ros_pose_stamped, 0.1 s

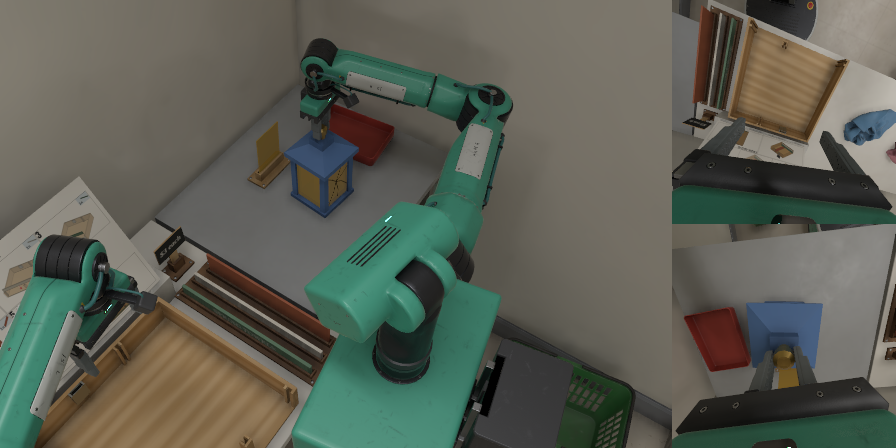R 464 -612 242, 0 0 -100, 8 100 0, 28. L 489 108 414, 0 0 -100, 0 100 0, 110. Base. Camera -16 390 1316, 24 -56 -79, -91 -41 1
right_pose: {position: {x: 0.4640, y: -0.6117, z: 0.2419}, orientation: {x: -0.042, y: -0.999, z: 0.002, w: 0.000}}
right_gripper: {position: 0.0285}
left_pose: {position: {x: 0.4890, y: 0.1084, z: 0.4139}, orientation: {x: 0.000, y: -1.000, z: -0.001, w: 0.001}}
left_gripper: {position: 0.1100}
base: {forward: 0.0000, left: 0.0000, turn_left: 0.000}

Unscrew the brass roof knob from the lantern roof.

right_pose: {position: {x: 0.4639, y: -0.6110, z: 0.2396}, orientation: {x: -0.043, y: -0.999, z: 0.004, w: 0.003}}
right_gripper: {position: 0.0005}
left_pose: {position: {x: 0.4890, y: 0.1083, z: 0.4139}, orientation: {x: 0.000, y: -1.000, z: 0.000, w: 0.000}}
